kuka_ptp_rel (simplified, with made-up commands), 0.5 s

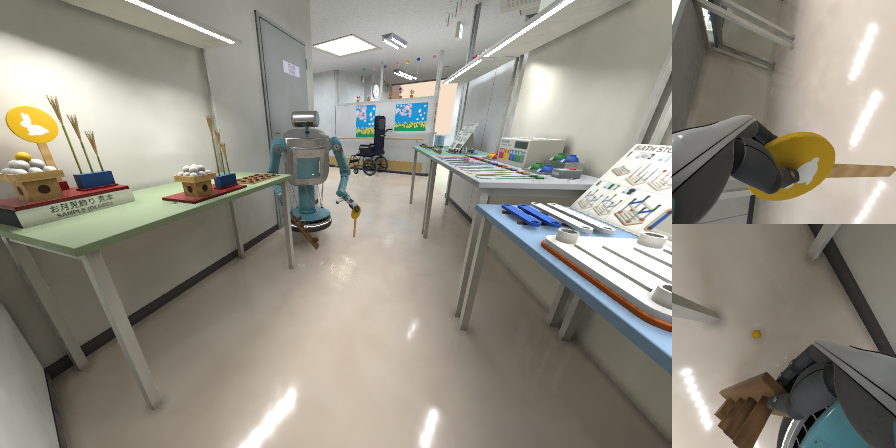R joints -8 13 -8 106 20 -65 122, 322 -182 324, 30 71 -64, -32 -56 -77, 6, tips 15 32 125, 20 52 125, 4 53 125. L joints -2 27 -24 101 -38 -73 68, 338 381 337, -22 43 -88, -87 -49 -2, 4, tips 15 -35 124, 22 -53 126, 5 -55 125. Torso joints 20. Base. Camera 2284 -385 1036, -89 26 -37, 29 96 -1

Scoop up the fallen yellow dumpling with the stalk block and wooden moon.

R: GRIP(0.0)
L: GRIP(0.0)
SET_base({forward 5.3, left 13.8, turn_left -4.48})
